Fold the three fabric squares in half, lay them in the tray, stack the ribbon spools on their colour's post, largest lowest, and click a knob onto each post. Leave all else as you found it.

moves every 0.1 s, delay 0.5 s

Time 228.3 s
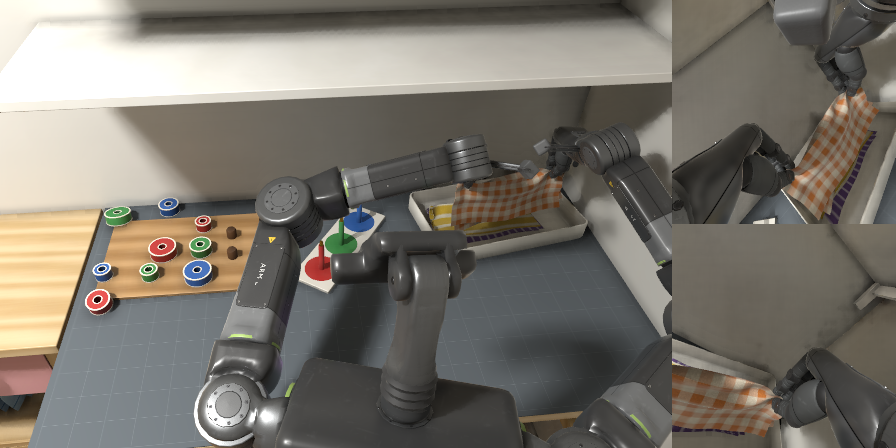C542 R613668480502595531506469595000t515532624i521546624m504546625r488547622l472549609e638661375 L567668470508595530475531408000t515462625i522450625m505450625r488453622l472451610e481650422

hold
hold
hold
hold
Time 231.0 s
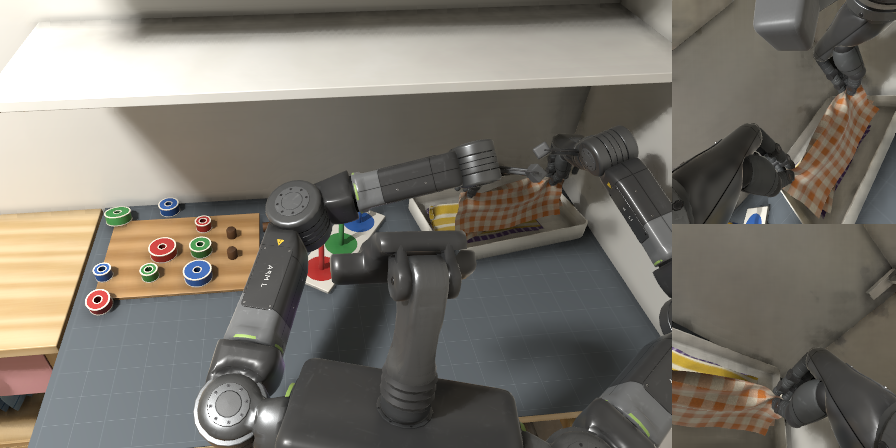C542 R614675481501597524506476597000t515532624i521546624m504546625r488547622l472549609e637662376 L570675468505597523481523405000t515462625i522450625m505450625r488453622l472451610e485653422

R498514503498500500500 L497515507
R497514504 L497513508498500500500
R497514505498500500500 L496513509498500500500
R496514507498500500500 L496513510497500500500e501506501
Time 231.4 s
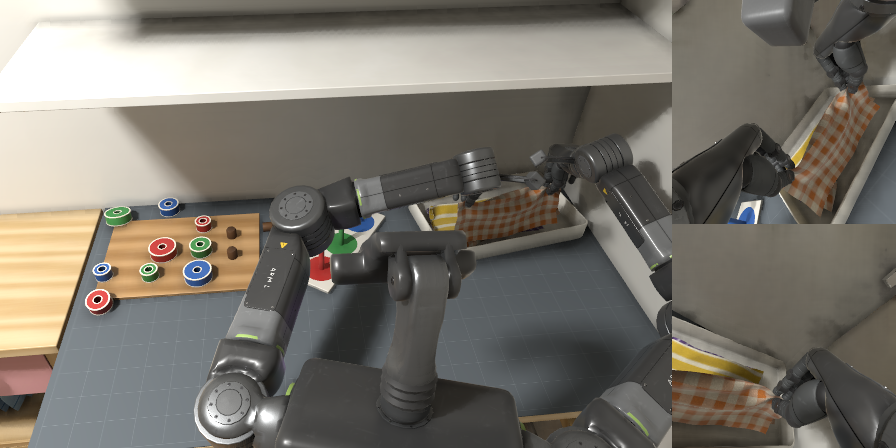C542 R614681481501598521506479598000t515532624i521546624m504546625r488547622l472549609e637665377 L569681469504598520481520404000t515462625i522450625m505450625r488453622l472451610e485656423

R497512509498500500500 L495512511
R496512510498500500500 L495511511498500500500
R496511511498500500500 L495511511
R495511511498500500500 L496511511
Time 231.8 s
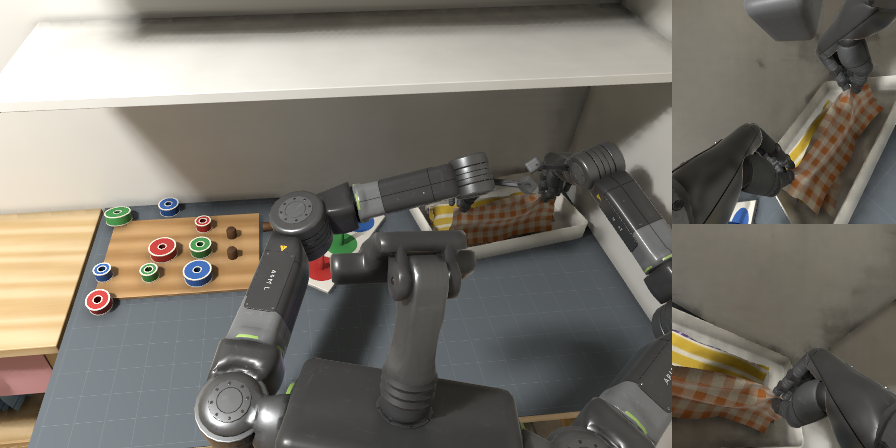C542 R614688483501598519506481598000t515532624i521546624m504546625r488547622l472549609e637667378 L569687472503598517481517403000t515462625i522450625m505450625r488453622l472451610e485660424

R495510511 L496511511
R495510511 L495510512500500500500
R495510511 L495511512
R496510512 L495511512
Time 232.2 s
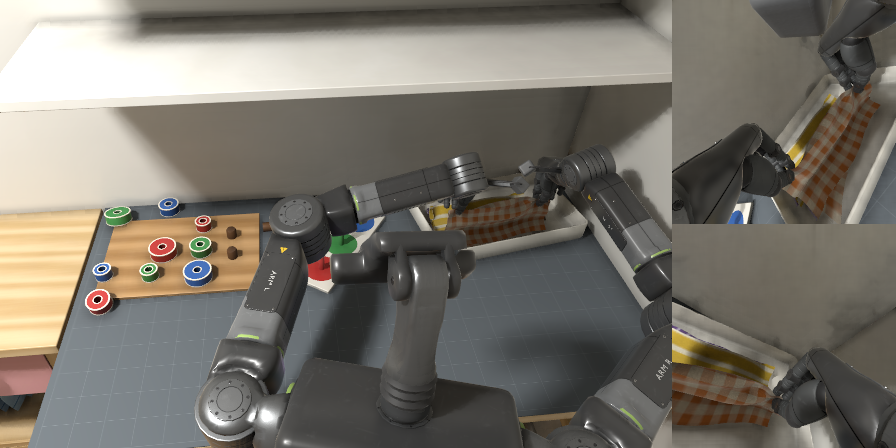C542 R613693487501599515506485599000t515532624i521546624m504546625r488547622l472549609e633668382 L567692477503599514481514403000t515462625i522450625m505450625r488453622l472451610e485662424

R496510512 L495511512
R495509512 L495509512
R494508513 L495509512
R495507513 L495509513
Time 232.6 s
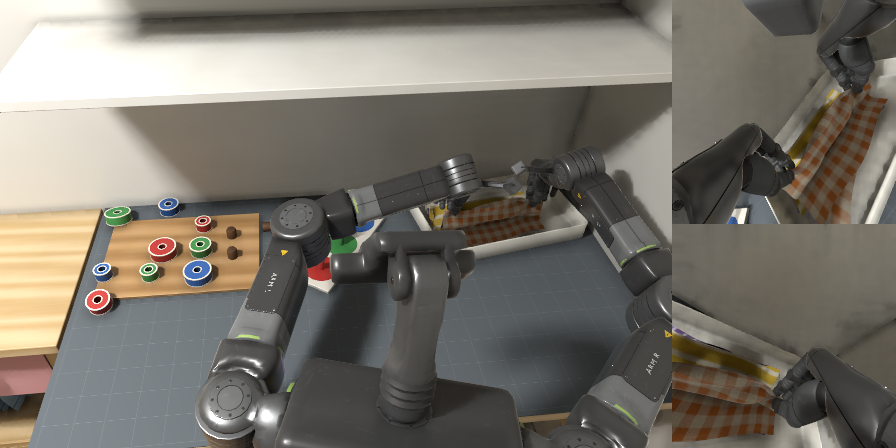C542 R611697492501599514506486599000t515532624i521546624m504546625r488547622l472549609e630670386 L566697482503599514481514403000t515462625i522450625m505450625r488453622l472451610e485665425

R495507512 L495509512
R496505510 L495507510
R496503507 L497504506
L498501503
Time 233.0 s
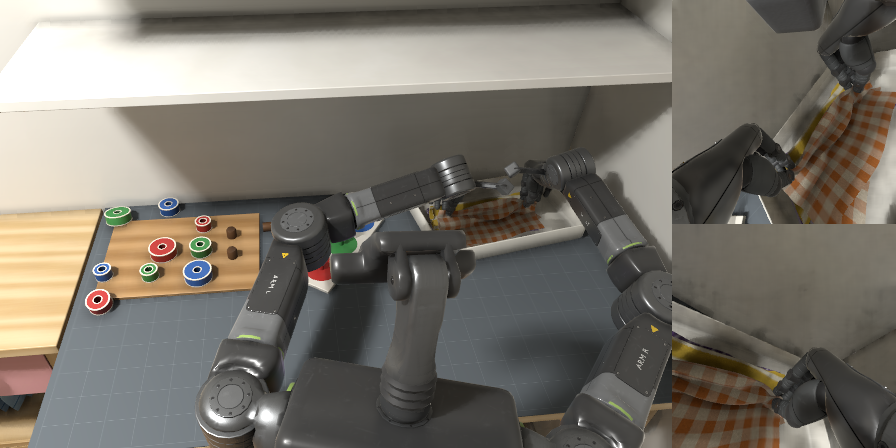C542 R610701497500599514506486599000t515532624i521546624m504546625r488547622l472549609e625671390 L565701487503599514481514403000t515462625i522450625m505450625r488453622l472451610e485667425

hold
L499499499
hold
R499499499
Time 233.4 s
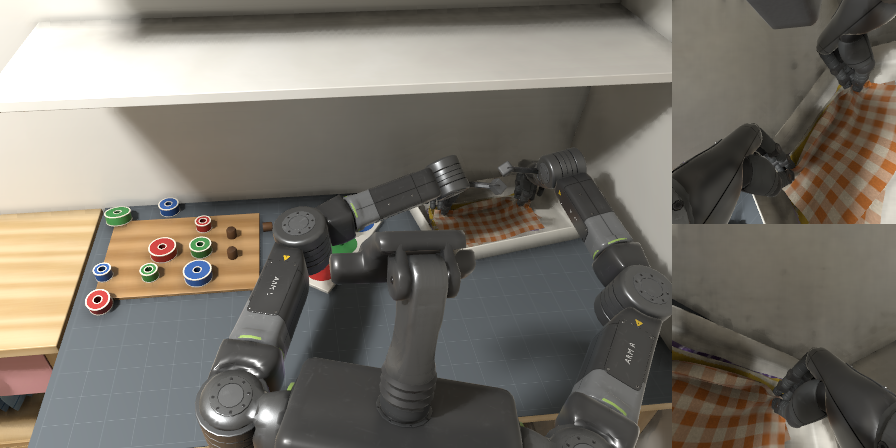C542 R609704501501599514506486599000t515532624i521546624m504546625r488547622l472549609e620672393 L563704491503599514481514403000t515462625i522450625m505450625r488453622l472451610e486669425

Rt501514496i499496498m501499499r500502500l500502500 Lt502486495i498508497m500501498r500498500l500498500
Rt501505498i500510502m500509500r499511501l499507501 Lt501497498i499497500m499493500r500492500l499492501
Rt500496500i500518502m500518501r500515500l499517501 Lt501509500i500485501m500487500r499482501l499482500
Rt500492500i500518501m500522502r500516500l500519500 Lt501514500i500485500m500487500r500481500l501480500
Ri500517499m500514500r501509499l501513499 Li500483500m500487501l501487499
Ri500510499m500507499r500509500l501507499 Li500491499m500492500r501493499l501494499
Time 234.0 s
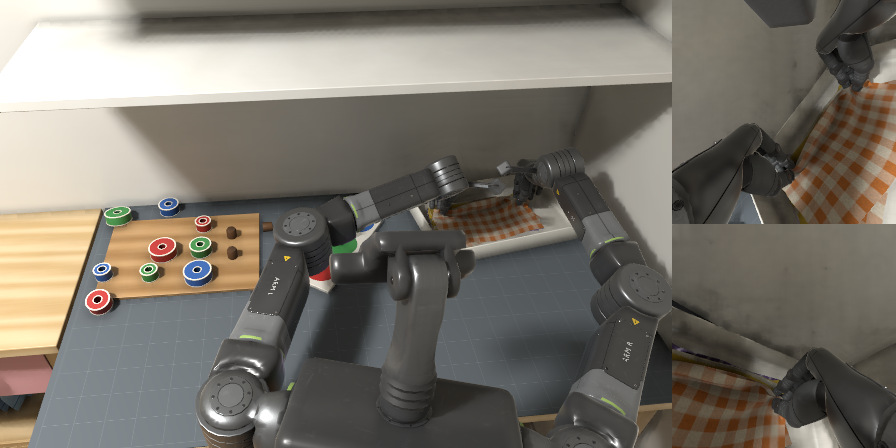C542 R609704501501599514506486599000t515532624i521546624m504546625r488547622l472549609e620672393 L563704491503599514481514403000t514462625i521450625m505450625r488453622l472451609e486669425

Ri500505500 Lt500502500r500497500
Rm500501500 Lm500499500
hold
hold
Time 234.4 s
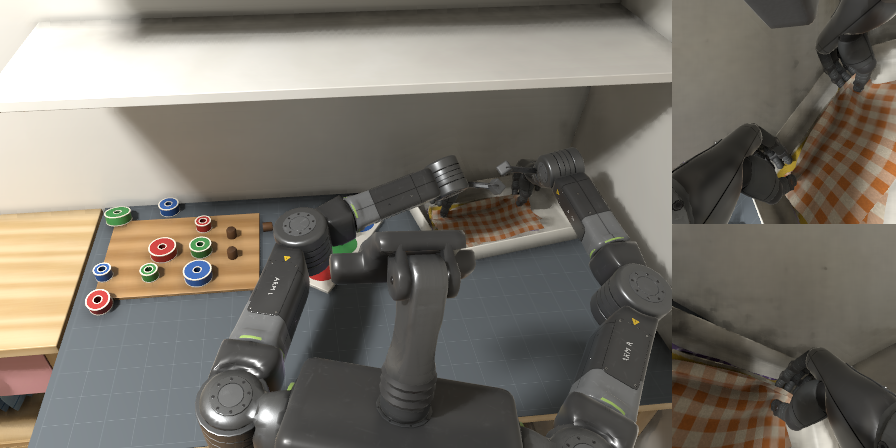C542 R609704501501599514506486599025t515526624i521564625m504567626r488565622l472569610e620672393 L563704491503599514481514403024t515474625i521435626m504435625r487433622l472430610e486669425

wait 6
R499494498 L499493499
R499488498 L499486499
R499479497 L499477499
R499475495 L499472497e505484497
R500473492 L500471493
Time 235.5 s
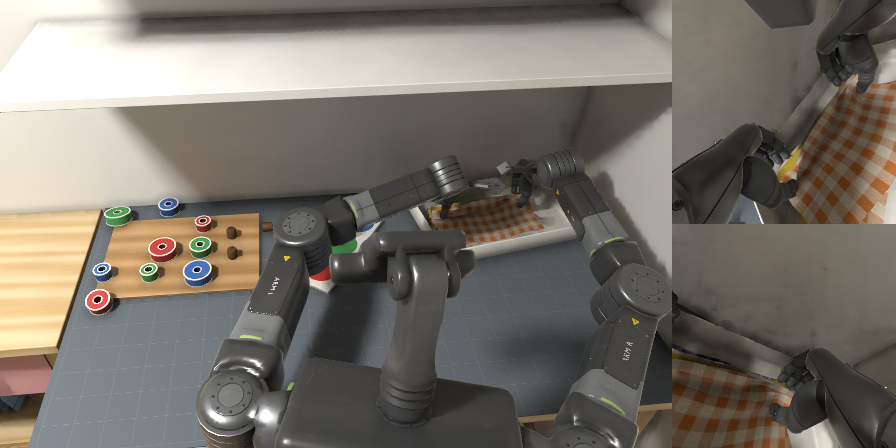C542 R609704501501599514506486599030t515524624i521569625m504569625r487570622l472572609e620672393 L563704491503599514481514403030t515476625i521431625m504431625r487430622l472428609e486669425

R501474489 L501473487
R503476484499500500500 L503477480
R504480480 L503480476500501500500
R505483477 L503485472
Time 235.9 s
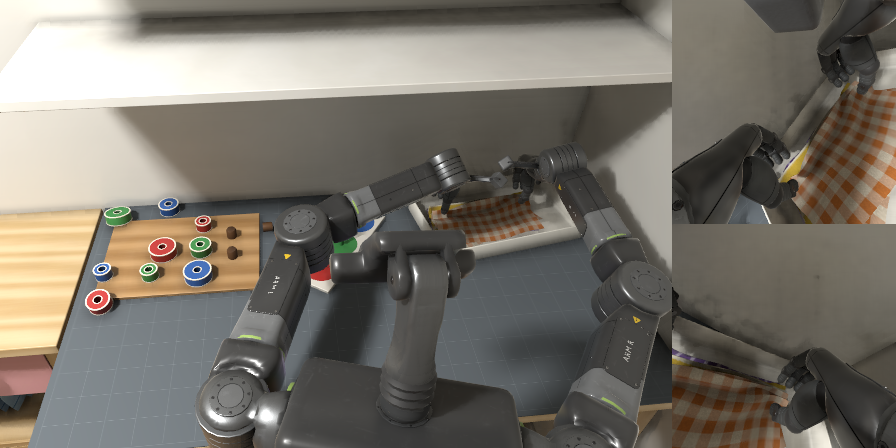C542 R609698501500599515506485599030t515524624i521569625m504569625r487570622l472572609e620669393 L563698491503599514481514403030t515476625i521431625m504431625r487430622l472428609e487666424

R506486477 L503489472
R505490481 L503492477
R503493486 L502494484
R501496493 L500497491
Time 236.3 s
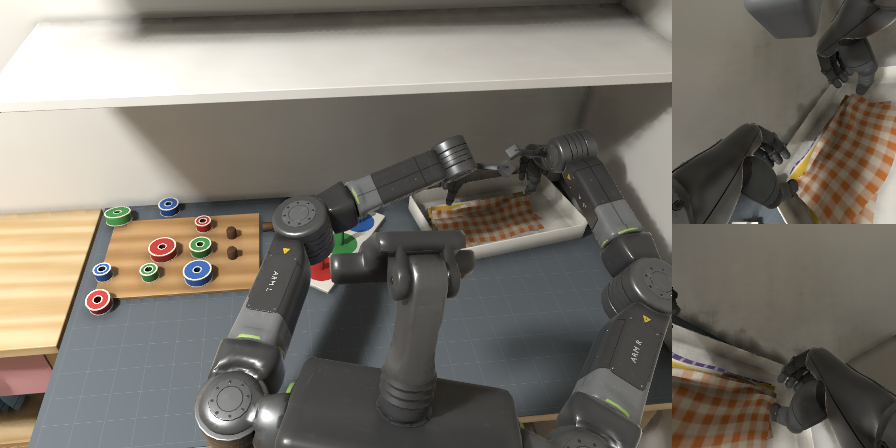C542 R610690496501599514506486599030t515524624i521569625m504569625r487570622l472572609e623665390 L565689485503599514481514403030t515476625i521431625m504431625r487430622l472428609e486661424

hold
L499499499
hold
hold
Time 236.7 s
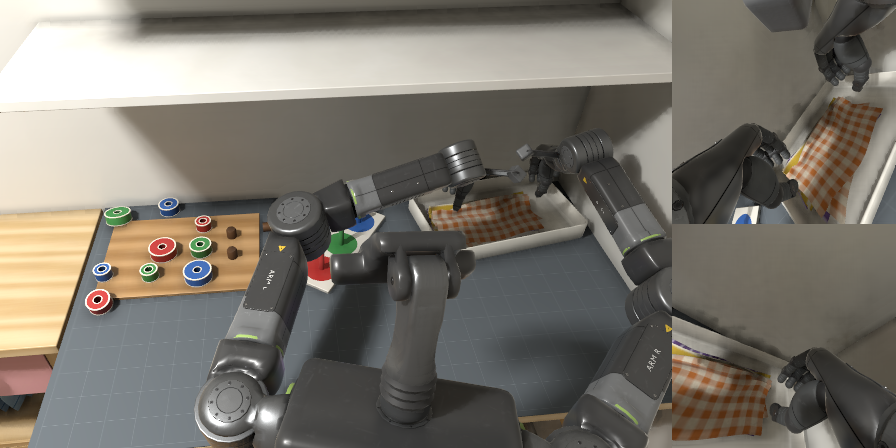C542 R612686489501599514506486599030t515524624i521569625m504569625r487570622l472572609e630665385 L566686476503599514480514403030t515476625i521431625m504431625r487430622l472428609e484659424

B498504500
B493514500
R497498498500500499500 L497498499500500500500 B486528500
L494497498 B480541500
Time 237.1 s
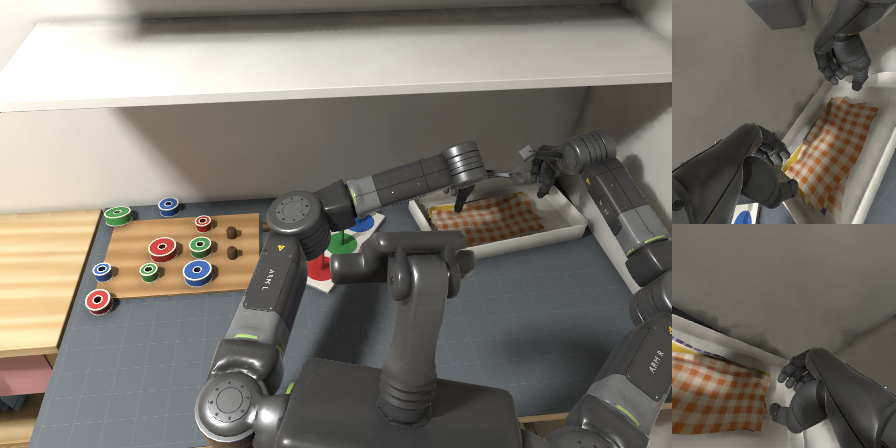C542 R612686488500599514506486599030t515524624i521569625m504569625r487570622l472572609e630665385 L566686476503599514480514403030t515476625i521431625m504431625r487430622l472428609e485659424

B476550500
B475552499
B477547499
R503501500 B482537500
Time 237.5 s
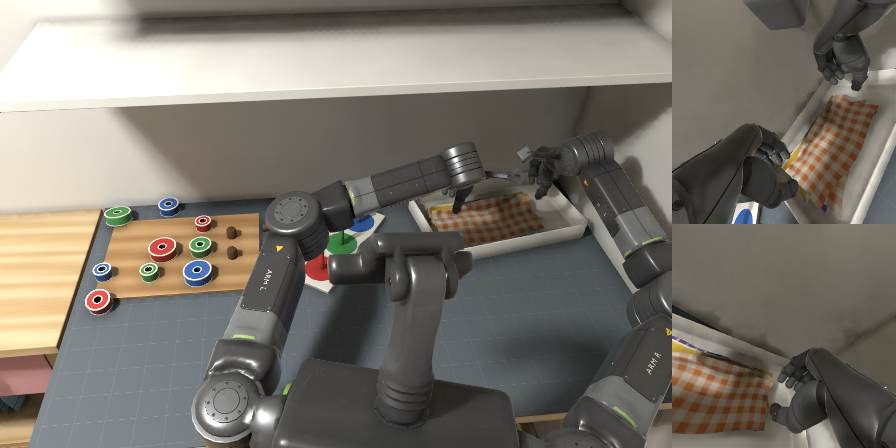C542 R608687487500599513506487599030t515524624i521569625m504569625r487570622l472572609e624664383 L562686474502599514480514403030t515476625i521431625m504431625r487430622l472428609e479659422

B489522500
hold
hold
hold
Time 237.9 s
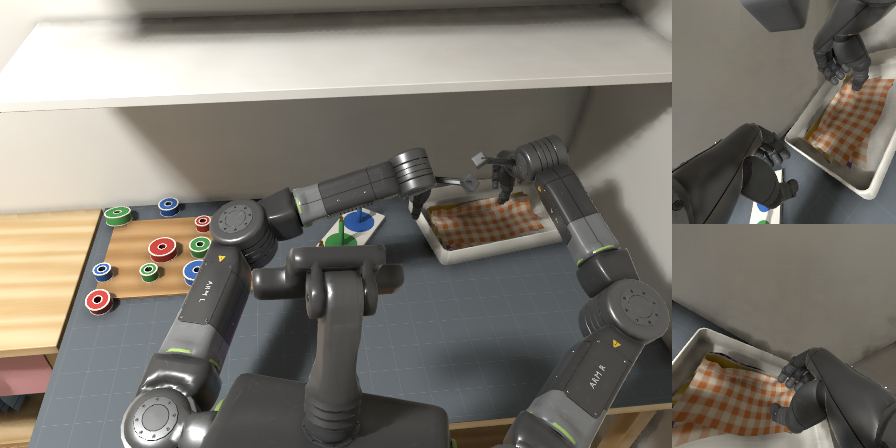C542 R584685480502599514506486599030t515524624i521569625m504569625r487570622l472572609e603664377 L538685468503599514480514403030t515476625i521431625m504431625r487430622l472428609e457659416

hold
hold
hold
hold
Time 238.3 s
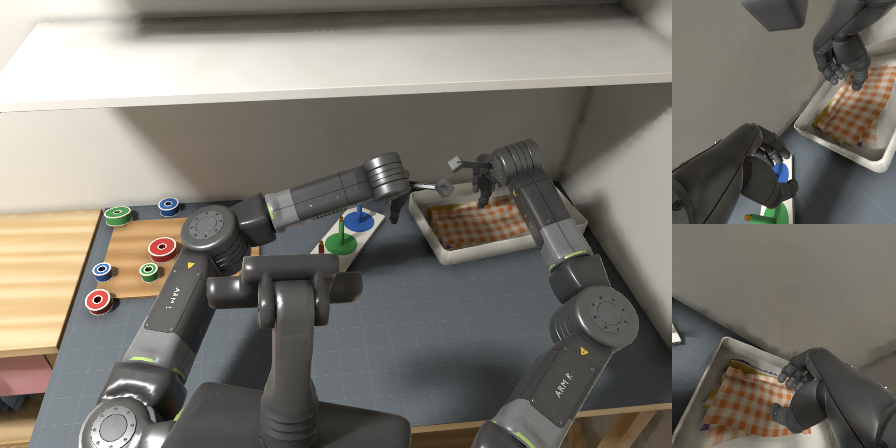C542 R579686479501599513506486599030t515524624i521569625m504569625r487570622l472572609e597665376 L533686467503599513480514403030t515476625i521431625m504431625r487430622l472428609e452659415

hold
hold
hold
hold
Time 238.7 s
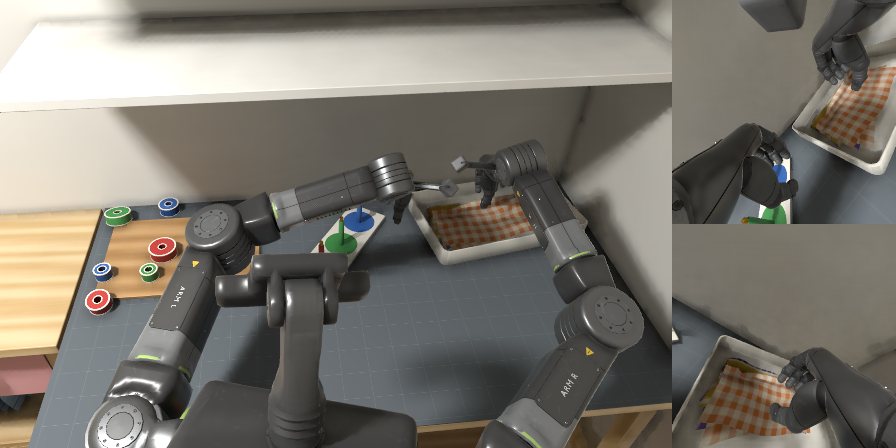C542 R579686479501599514506486599030t515524624i521569625m504569625r487570622l472572609e597664375 L533686466503599514480514403030t515476625i521431625m504431625r487430622l472428609e452659415

Li500499500
Lt500506501i500491502m500496501r500503498
Lt500519502i501480502m500485502r501517489l502510497
Lt500529500i502470500m501473501r502528470l505524485
Lt500528497i502474497m502470499r502525453l507532464
Lt500518497m502479498r502510460l504520457
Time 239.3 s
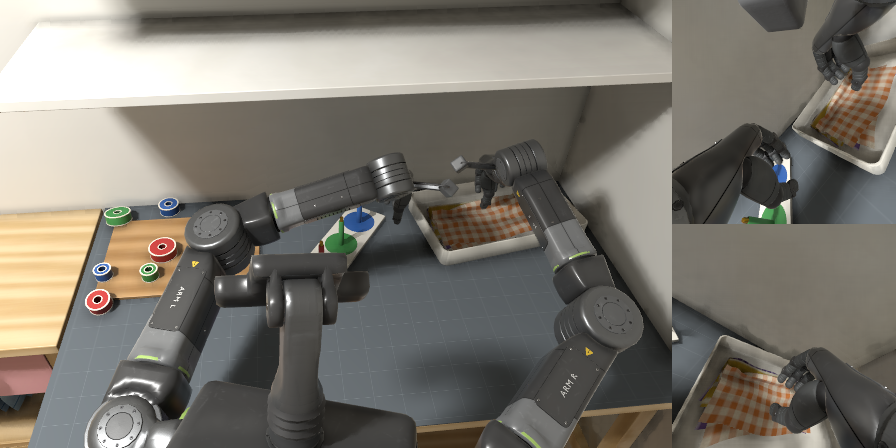C542 R580686479501599514506486599030t515524624i521569625m504569625r487570622l472572609e597664375 L534686467503599514480514403030t515476625i521431625m504431625r487430622l472428609e452659415

Li501495498r501501481l501506473
Lr500500496l500500490
Lr500500498l501500498
R498498498 L496498498t500496501i500503500m500504500r500499497l500499496
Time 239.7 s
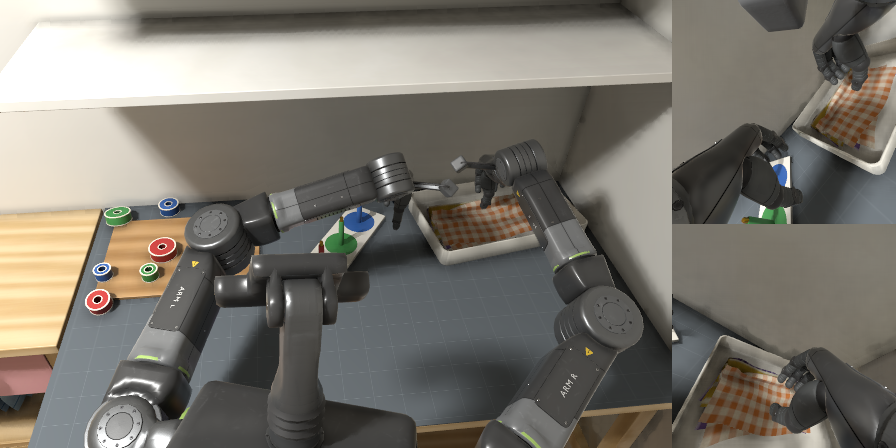C542 R580686479501599514506486599030t515524624i521569625m504569625r487570622l472572609e597664375 L534686467503599514480514403078t515500626i522403627m505409627r489455598l476449598e452659415

R497498495502499500500 L488495497499500500500t500491502i500507500m500510500
R494497491504498500500 L478491495498500500500t500486501i500508499m500512500
R492496487506497500500 L466486493497500500500t500487501m500512500
R489495485507497500500 L458485491496501501500t500499500i500496499m500501500
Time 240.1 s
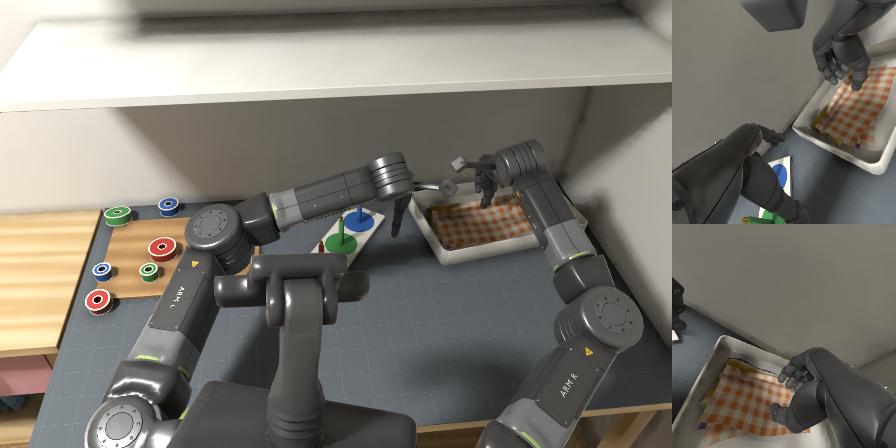C542 R580686479501599514506486599030t515524624i521569625m504569625r487570622l472572609e597664375 L534686467503599514480514403096t515512623i523398625m506394625r490461569l479462563e452659415

R490495484507497500500 L453486491496501501500t500495500i500501500m500504500r500500499l500500499
R489496484507496500500 L452490490496501501500t500498499i500505500r500501500l501500500e457498501
R490496484507496500500 L452494490496501501500t500498499i500505500
R490497483507496500500 L452497489497502501500t500499500m500502500
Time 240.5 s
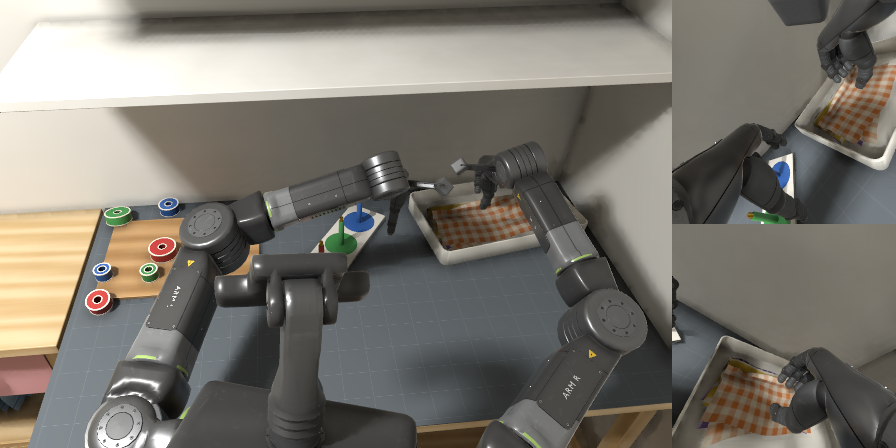C542 R578686477501599517504483599030t515524624i521569625m504569625r487570622l472572609e600665372 L529684466503599512480512403078t515500625i523408626m506405625r490460566l479461560e445658416

R490498483507496500500 L452500489497502501500t500500501i500501500m500501500
R490499484507495501500 L452501489497502501500t500499500r500499500
R490498484507495501500 L452501489497503501500t500500499
R491498484507495501500 L451501489498503501500e454506488
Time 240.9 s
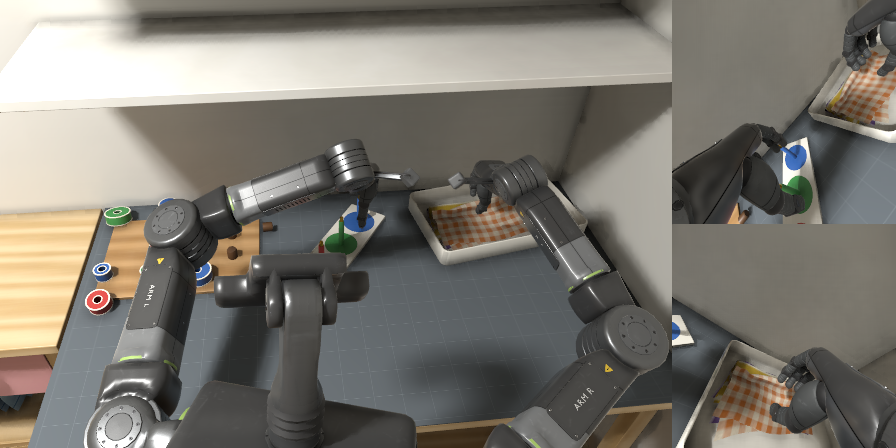C542 R575684472500597526500474597030t515524624i521569625m504569625r487570622l472572609e606668366 L512680462502600508479508403070t515495624i523410625m506410625r490460566l479461559e429657417

R491499483506496500500 L452501488498503500500t500501500
R491499483506496501500 L452502488498503500500
R491500484507495501500 L453503488498504500500
R492501484507495501500 L452503489498504501500
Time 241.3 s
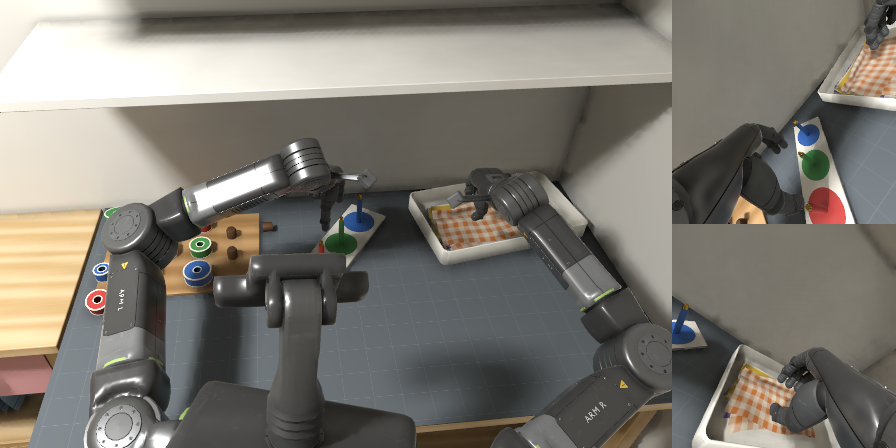C542 R571684467498594535495465594030t515524624i521569625m504569625r487570622l472572609e611671360 L494680458501600504476504403068t515495625i523411625m506412625r490460566l479461559e412661415

R492502484506495501500 L452504489498504501500
R493501484506495501500 L452503489499504501500
R493502485506494501500 L453505488499504500500
R493503485506494501500 L454507489500504500500e464507469
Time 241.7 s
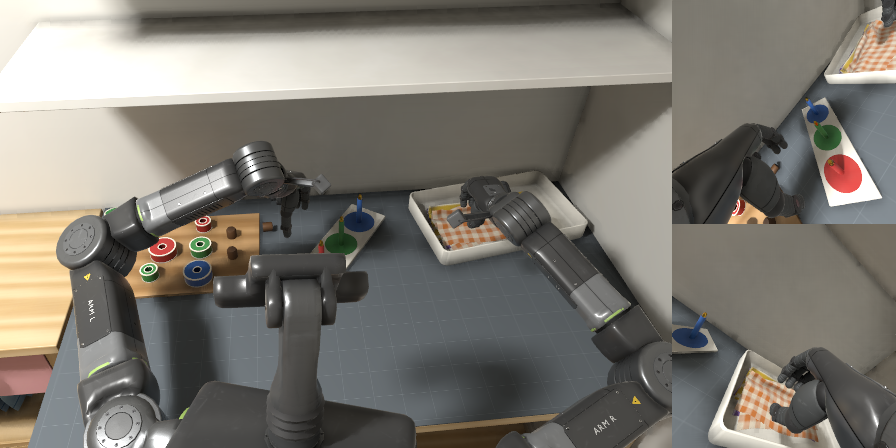C542 R568683461495590543490457590030t515524624i521569625m504569625r487570622l472572609e615673354 L476681454501600502472502404069t515496624i523411625m506412625r490460566l479461559e395664409

R493504485506494502500 L455511489500504500500
R493504484506495502500 L455515490500504500500
R493505484506494502500 L456519489499504500500
R494504485505494502500 L461519490499504500500
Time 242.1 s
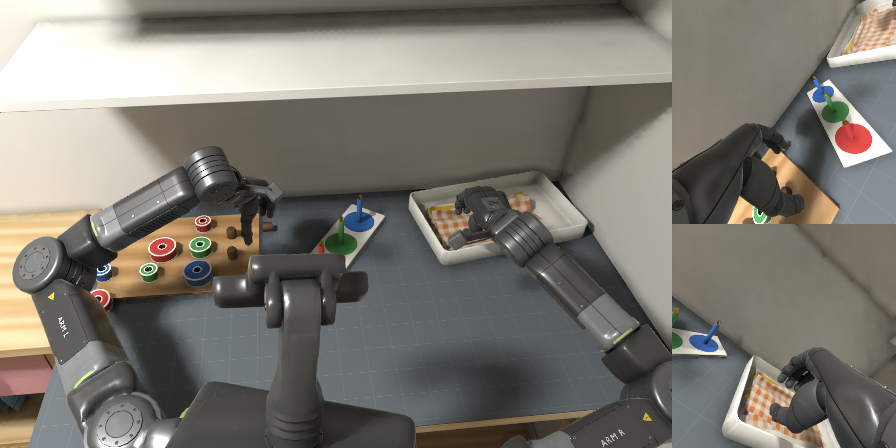C542 R565684455491586550485449585030t515524624i521569625m504569625r487570622l472572609e618676347 L458683450500600501467501406069t515496624i523411625m506412625r490460566l479461559e380668399

R496503489504496501500 L470515493
R498502493502497501500 L481510495
R499501496 L492504498500501500500
L498501499
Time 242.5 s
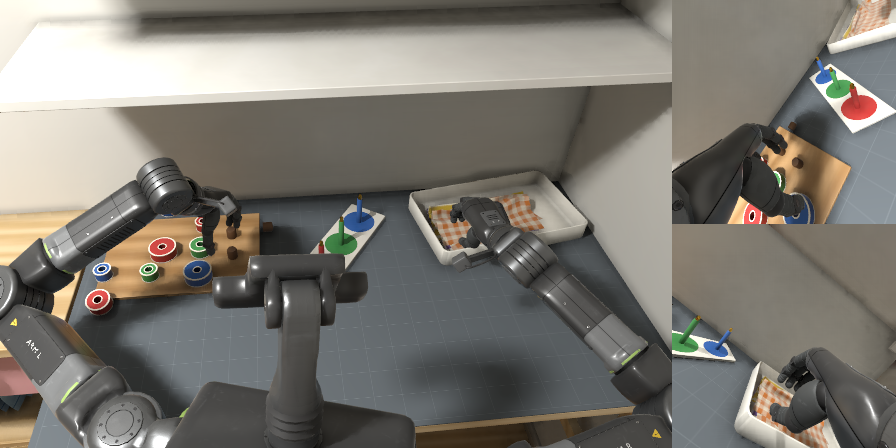C542 R562686450486582556480442579030t515524624i521569625m504569625r487570622l472572609e620679341 L441688446500600500462501408069t515496624i523411625m506412625r490460566l479461559e367672385

hold
L500499499
hold
hold
